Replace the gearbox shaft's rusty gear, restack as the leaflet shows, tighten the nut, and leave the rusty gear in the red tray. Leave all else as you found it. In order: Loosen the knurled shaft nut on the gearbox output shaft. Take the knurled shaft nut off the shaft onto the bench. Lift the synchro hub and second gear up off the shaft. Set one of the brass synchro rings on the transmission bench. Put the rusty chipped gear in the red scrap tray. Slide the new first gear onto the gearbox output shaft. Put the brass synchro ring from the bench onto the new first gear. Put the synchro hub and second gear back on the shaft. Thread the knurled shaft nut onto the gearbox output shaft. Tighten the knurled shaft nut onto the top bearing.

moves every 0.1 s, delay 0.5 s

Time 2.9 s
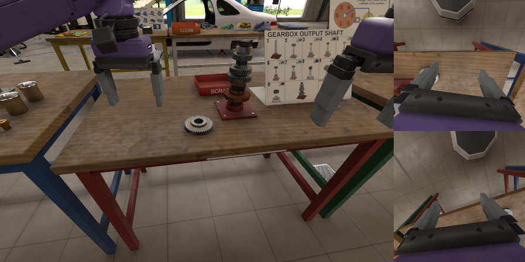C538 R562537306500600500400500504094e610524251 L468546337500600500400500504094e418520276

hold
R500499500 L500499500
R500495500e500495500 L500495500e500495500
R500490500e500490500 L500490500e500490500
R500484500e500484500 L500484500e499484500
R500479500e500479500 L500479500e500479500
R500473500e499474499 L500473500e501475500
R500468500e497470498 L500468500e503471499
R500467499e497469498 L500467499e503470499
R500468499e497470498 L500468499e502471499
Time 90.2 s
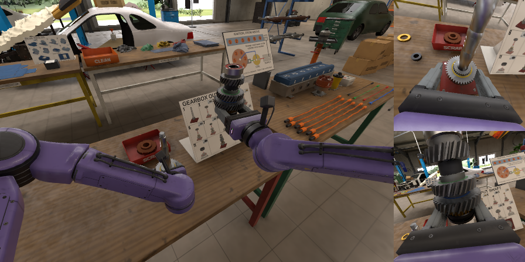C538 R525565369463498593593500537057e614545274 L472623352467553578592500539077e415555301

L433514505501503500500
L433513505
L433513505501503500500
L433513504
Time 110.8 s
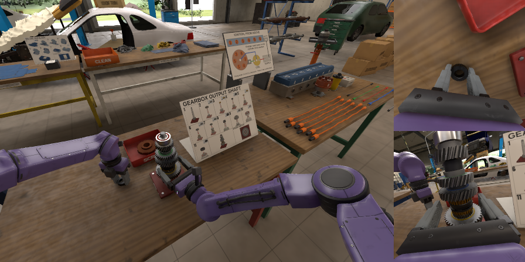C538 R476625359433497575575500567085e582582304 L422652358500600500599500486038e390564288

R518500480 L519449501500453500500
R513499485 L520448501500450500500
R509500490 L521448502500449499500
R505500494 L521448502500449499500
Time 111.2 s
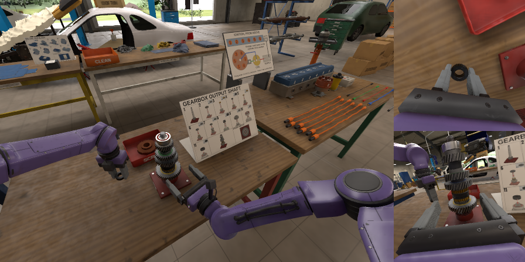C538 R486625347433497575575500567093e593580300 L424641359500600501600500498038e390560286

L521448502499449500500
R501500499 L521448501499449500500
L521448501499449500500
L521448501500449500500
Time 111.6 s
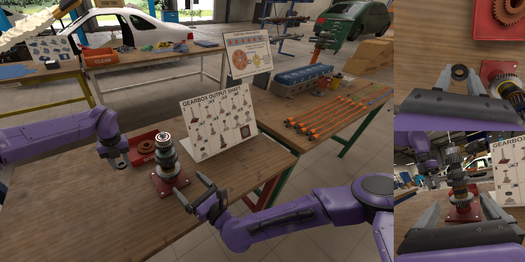C538 R493625340433497574575500567093e599580297 L429625359500600501589500546038e392554285

L521448502500449500500
L522452502500449500500
L526457502500449500500
L532467502500450500500
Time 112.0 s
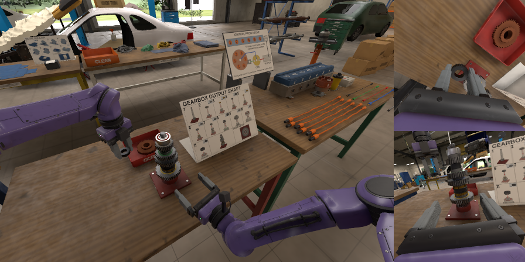C538 R494625339433497575575500567093e601580297 L436608360500600500549500587038e396547286

L538477503500450500500
L544489504500451500500
L549499505500452500500
L548504505500457499500
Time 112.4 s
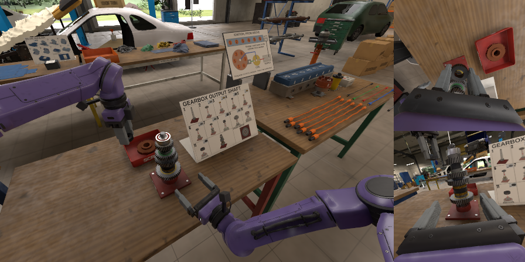C538 R494625339433497575575500567093e601580297 L443591361500600500493500600038e403540287

L543507504500463499500
L533505503501472499500
L523505502501480500500
L514502501501488500500
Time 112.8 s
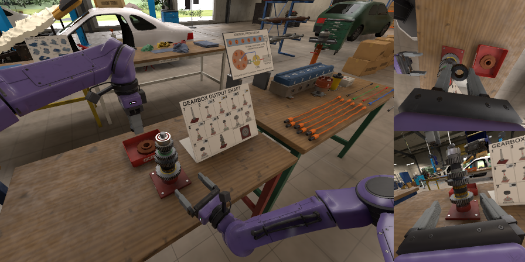C538 R494625339433497575575500567093e601580297 L454582362499600500440500580038e412536290

hold
hold
hold
hold
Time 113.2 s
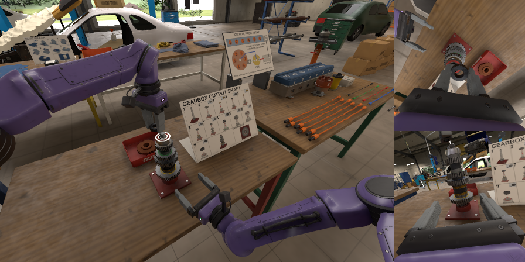C538 R494625339433497575575500567093e600580296 L469584363500600499411500547038e421537295

L500500499
R500500500
R500501501
R499502502
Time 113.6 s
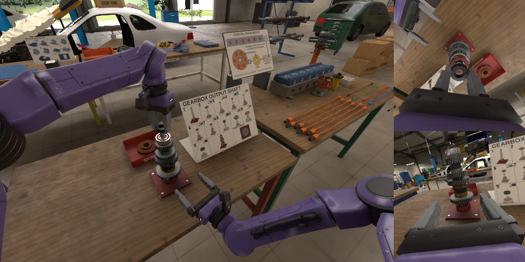C538 R494625339433497574575500567093e601580297 L472585363500600500407500537038e423538296

R499502502
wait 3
L500500500
L500502500
L500504500
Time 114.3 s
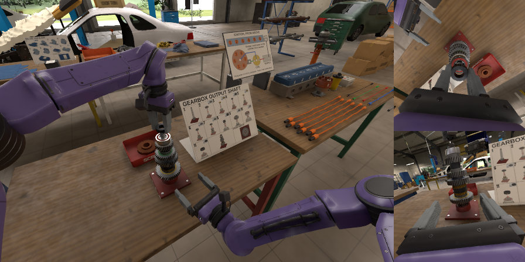C538 R494626339433497575575500567093e600580297 L472585363500600500407500537038e423538296

L500507500
L500508500
L500510500
L500509500
L499509500
L499507500
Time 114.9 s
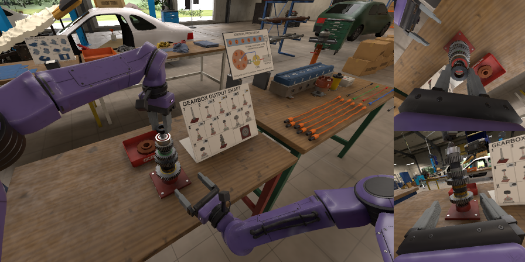C538 R494626339433497574575500567093e600580297 L472586363500600500407500537038e423538296

L500505500
L500503499
hold
hold
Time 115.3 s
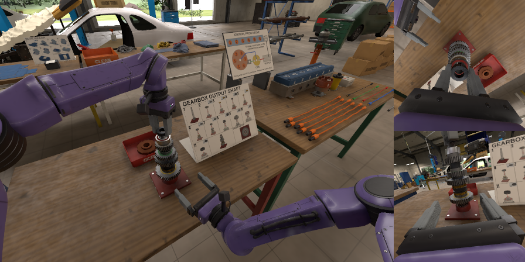C538 R494626339433497574575500567093e600580297 L472589363500600500407500537038e422539296

hold
L500500500500525500500
L500500500500549500500
L500501500500569500500
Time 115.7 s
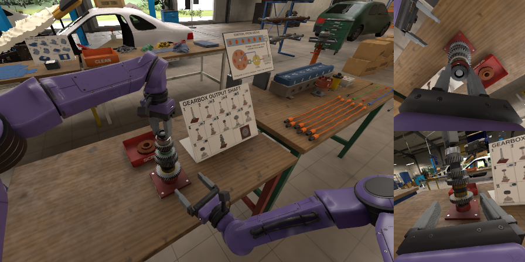C538 R494626340433497574575500567093e600580297 L472590363500600500407500537038e421540297

L500501500500576500500
L500501500500578500500
L500501500500578500500
L500501500500578500500
L500501500500578500500
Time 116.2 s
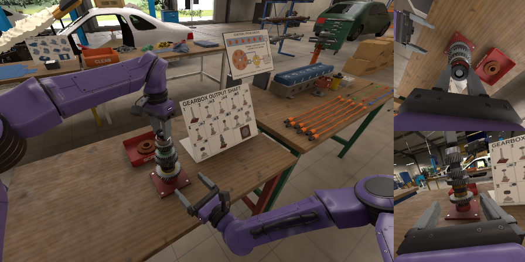C538 R494626340433497574575500567093e600580297 L472590363500600500423500563038e421540297

L500501500500579500500
L500501500500579500500
L500501500500579500500
L500501500500578500500
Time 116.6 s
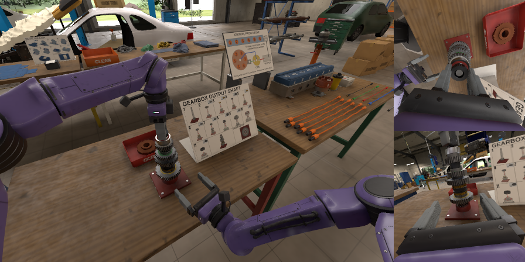C538 R494626340433497574575500567093e600580297 L472590363500600500499500600038e421540297

L500501499500578500500
L500500499500578500500
L500500499500579500500
L500500499500579500500
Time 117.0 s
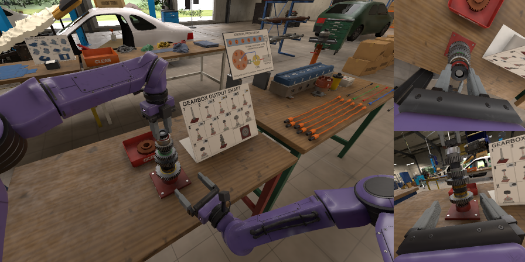C538 R494626340433497574575500567093e600580297 L472590364500600500577500564038e421540297

L500500499500578500500
L500500499500578500500
L499501500500578500500
L499501500500579500500
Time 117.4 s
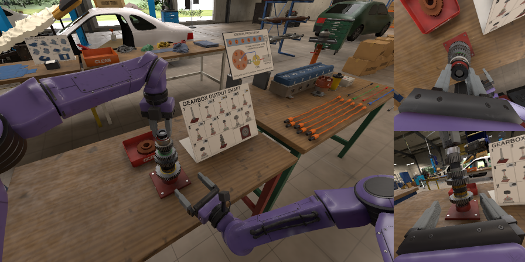C538 R494626339433497574575500567093e600580297 L472591363500600500598500482038e421540297

L499501500500579500500
L499501500500578500500
L499501500500578500500
L499501500500578500500
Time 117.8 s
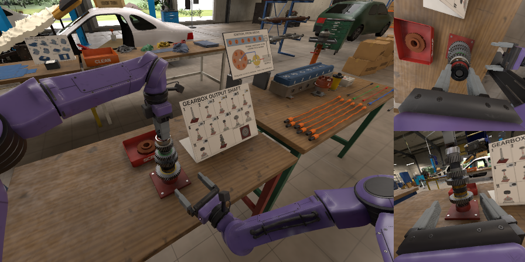C538 R494626339433497574575500567093e600580297 L472591363500600500548500413038e421540297

L499501500500579500500
L499501500500575500500
L499501501500554500500
R500500500 L500500501500530500500
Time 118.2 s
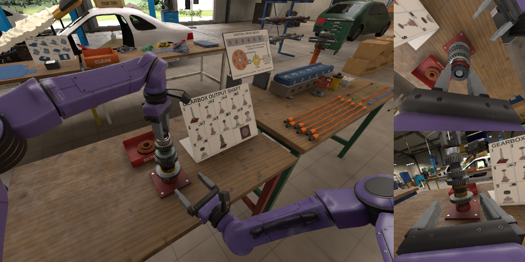C538 R494626340433497574575500567093e600580297 L472591363500600500463500407038e421540297

hold
hold
hold
hold
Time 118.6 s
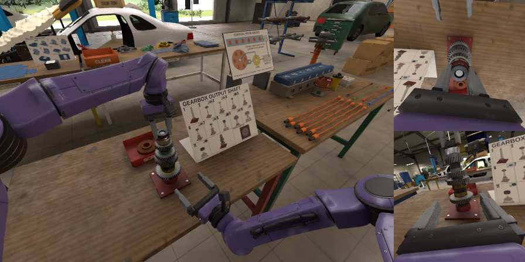C538 R494626340433497574575500567093e600580297 L472591363500600500405500468038e421540297

L500501501500475500512
L500501501500451500500
L500500500500430500500
L500499499500424500500
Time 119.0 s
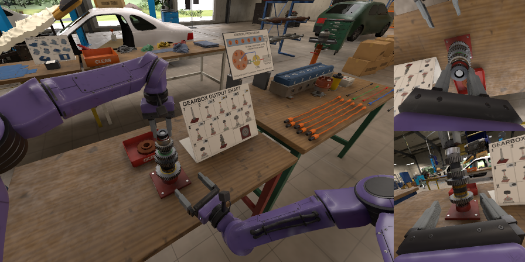C538 R494626340433497574575500567093e600580297 L472591364500600500401500484038e421540297

L500499499500422500500
L500499500500422500500
L500500500500422500500
L500500500500422500500
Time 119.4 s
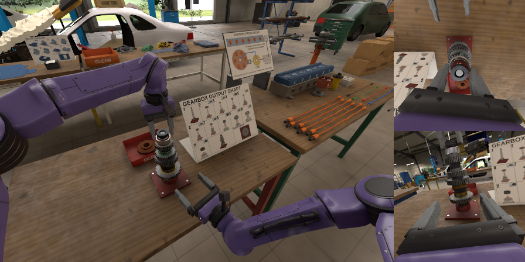C538 R494626339433497574575500567093e600580297 L472591364500600500411500455050e421540297

L500500500500422500500
L500500500500421500500
L500500500500421500500e501497498
L500500500500421500500
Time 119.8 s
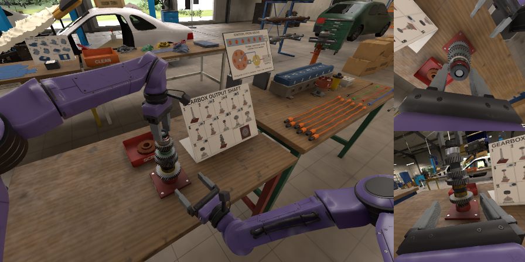C538 R494626340433497574575500567093e600580297 L472591364500600500477500403050e421540297

L500499500500422500500
L500499499500422500500
L500500499500422500500
L500500500500422500500
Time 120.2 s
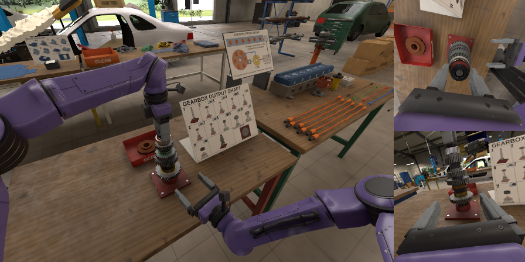C538 R494626339433497574575500567093e600580297 L472591364500600500561500421050e421541297

L500500500500422500500
L500500500500422500500
L500500500500422500500
L500500500500421500500
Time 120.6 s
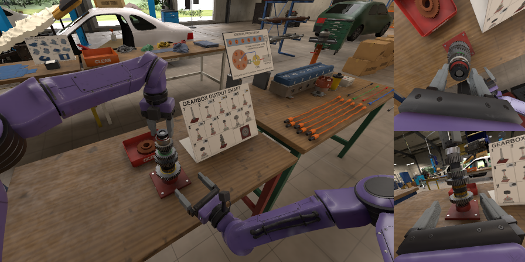C538 R494626339433497574575500567093e600580297 L472591364500600500600500497050e421540297

L500499500499421500500
L500499500499421500500
L500499500499422500500
L500500500500422500500
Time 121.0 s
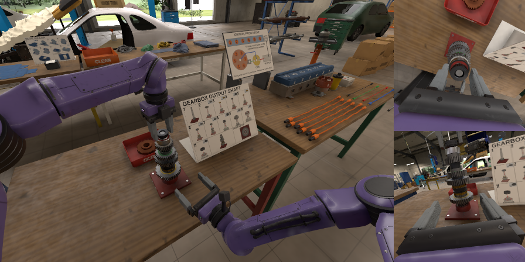C538 R494626339433497574575500567093e600580297 L472591363500600500566499575050e421540297

L500500499500422500500
L500500499500426500500
L500500499500446500500
L500500500500470500500
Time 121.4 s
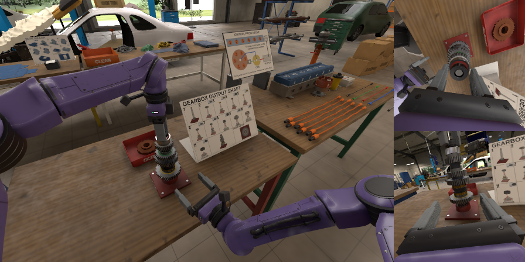C538 R494626339433497575575500567093e600580297 L472590364500600500484500599050e421540297

hold
hold
hold
hold
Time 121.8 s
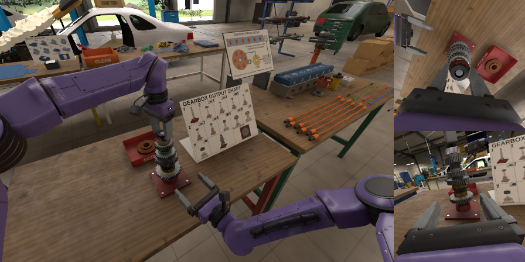C538 R494626339433497574575500567093e600580297 L472590363500600500415500552050e421540297

hold
hold
L500501501
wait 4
L500500499500524500460
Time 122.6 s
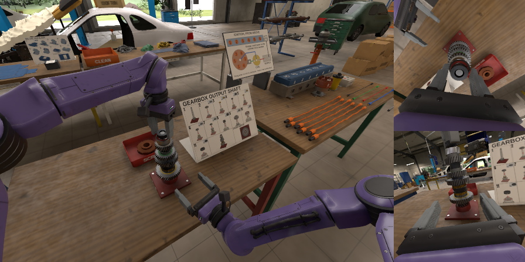C538 R494626339433497574575500567093e600580297 L472591364500600500407500537050e421540297

L500500499500549500460
L499500500500569500462
L499500500500576500500
L499500500500578500500
L499500500500578500500
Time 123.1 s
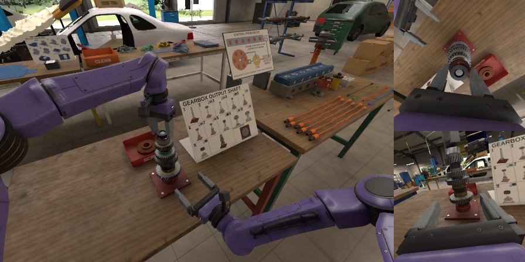C538 R494626339433497574575500567093e600580297 L472591364500600500407500537050e421540297

L499500500500578500500
L499500501500578500500
L499500501500578500500
L499500501500579500500
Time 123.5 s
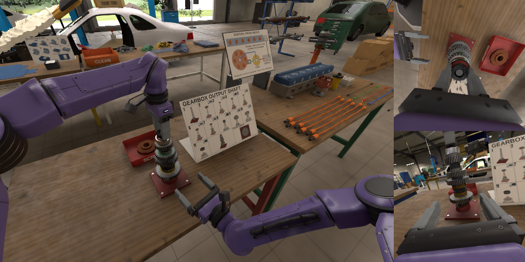C538 R494626339433497574575500567093e600580297 L472591364500600500446500584038e421540297

L499500501500579500500
L499500502500579500500
L499500502500578500500
L499500502500578500500
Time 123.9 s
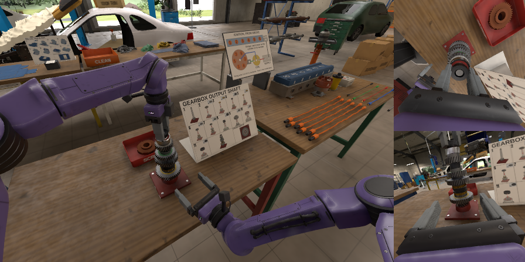C538 R494626340433497574575500567093e600580297 L472591363500600500531500595038e421540297

L499500502501578500500
L500500502500578500500
L500500502500578500500
L500500502500578499500
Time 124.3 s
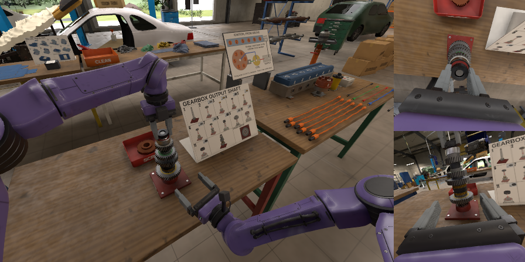C538 R494626340433497574575500567093e600580297 L472591363500600500593500536038e421540297

L500500501500579499500
L501500501500579499500
L501500501500579500500
L501500501500578500500
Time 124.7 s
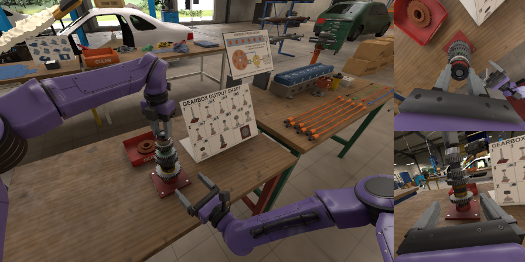C538 R494626340433497574575500567093e600580297 L472591363500600500587500451038e421540297

L501500500500578500500
L501500500500578500500
L501500500500579500500
L501500500500575500500
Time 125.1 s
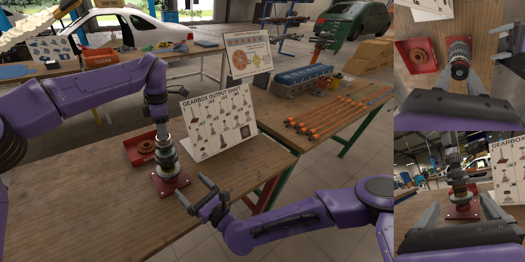C538 R494626340433497574575500567093e600580297 L472591364500600500518500402038e421540297

L500500500500554500500
L500499499500530500500
hold
hold
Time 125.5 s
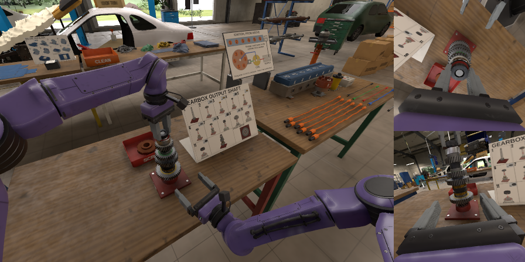C538 R494626339433497574575500567093e600580297 L472591364500600500435500424038e421540297

hold
hold
L500499499500476500512
L500499499500451500500
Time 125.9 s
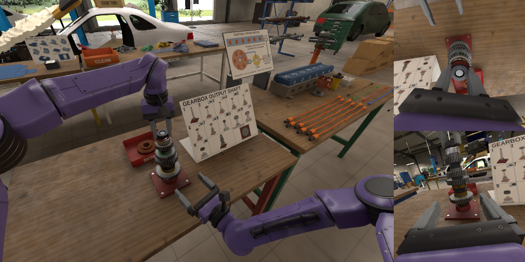C538 R494626339433497574575500567093e600580297 L472591364500600500402500481038e421540297

L500500500500431500500
L500500500500424500500
L500501500500422500500
L500500500500422500500
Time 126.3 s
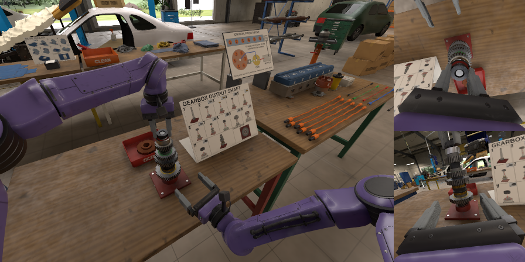C538 R494626339433497574575500567093e600580297 L472591364500600500401500483038e421540297

L500500500500422499500
L500499500500422499500
L500500500500422499500
L500500500500422500500e501497499
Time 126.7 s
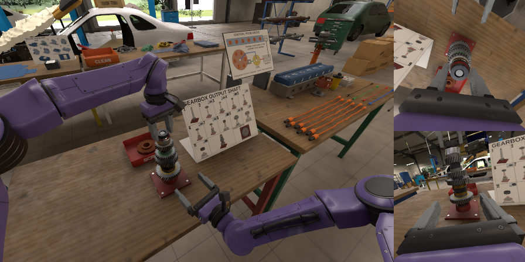C538 R494626339433497575575500567093e600580297 L472591364500600500438500422050e421540297

L500500500500422500500
L500500499500422500500
L500500499500422500500
L500500500500422500500
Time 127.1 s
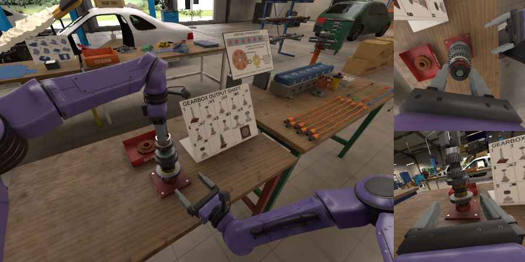C538 R494626339433497574575500567093e600580297 L472591364500600500521500402050e421541297

L500500500500422500500
L500500500500422500500
L500500500500422500500
L500499500500422500500
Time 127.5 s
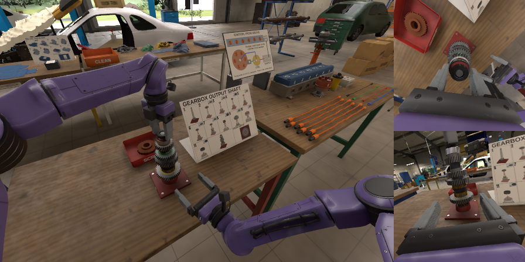C538 R494626339433497574575500567093e600580297 L472591364500600500589500454050e421540297

L500499500500422500500
L500500500500422500500
L500500500500422500500
L500500500499422500500
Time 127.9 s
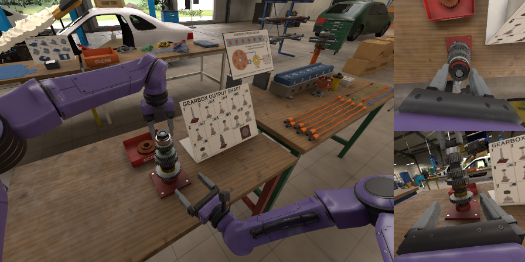C538 R494626339433497574575500567093e600580297 L472591363500600500592500539050e421540297

L500500500499422500500
L500500500500422500500
L500500499500422500500
L500500499500426500500
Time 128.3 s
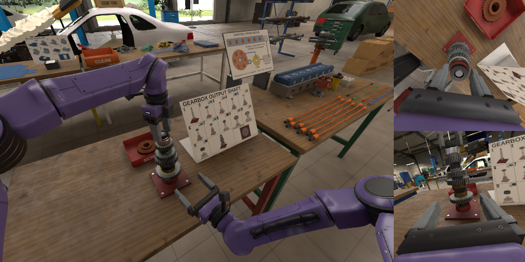C538 R494626339433497574575500567093e600580297 L472591364500600501529499596050e421540297

L500500499500446500500
L500500500500470500500
hold
L500500500500497500500
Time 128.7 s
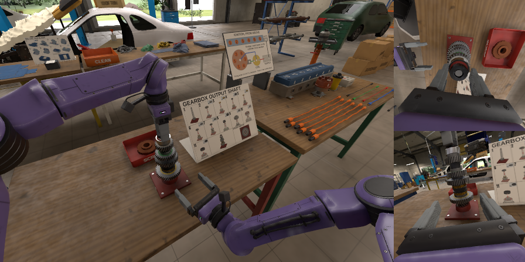C538 R494626339433497574575500567093e600580297 L472591364500600500444500583050e421541297

hold
hold
hold
L500500500500525500460
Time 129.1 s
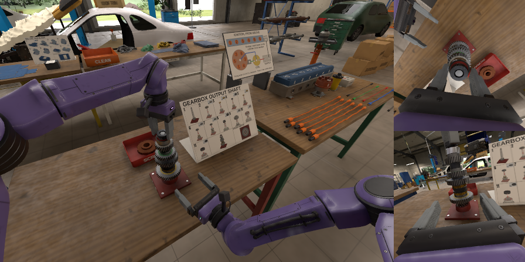C538 R494626339433497574575500567093e600580297 L472591364500600500408500539050e421541297

L500500500500549500460
L500500500500569500460
L500500500500576500490
L500500500500578500490
L500500500500578500490
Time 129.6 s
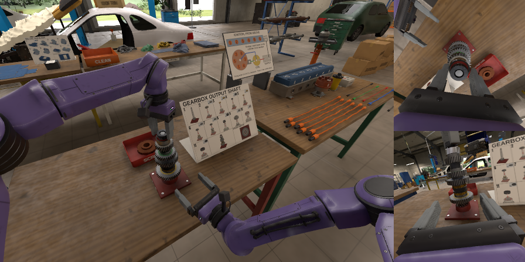C538 R494626339433497574575500567093e600580297 L472591364500600500407500538050e421541297

L500500500500578500500
L500500501500578500500
L500500501500579500500
L500500501500579500500
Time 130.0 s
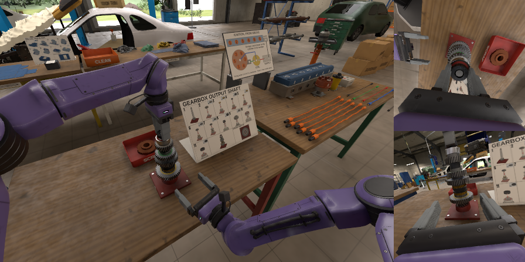C538 R494626339433497574575500567093e600580297 L472591364500600500447500585039e421541297

L500500501500578500500
L500500501500578500500
L500500501500578500500
L500500501500579500500
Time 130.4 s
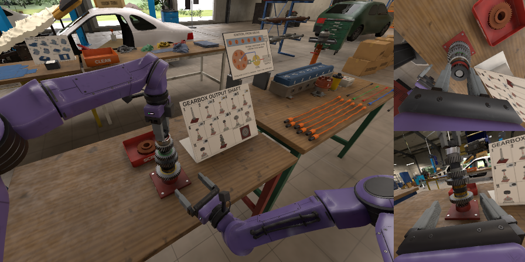C538 R494626340433497574575500567093e600580297 L472591363500600500532500595039e421541297

L500500501500578500500
L500500501500578500500
L500500501500578500500
L500500501500579500500
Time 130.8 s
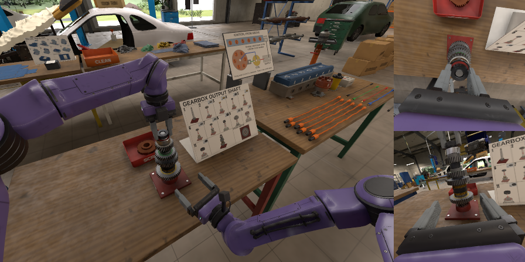C538 R494626340433497574575500567093e600580297 L472591364500600500594500535039e421541297

L500500501500579500500
L500500501500579500500
L500500500500578500500
L500500500500578500500
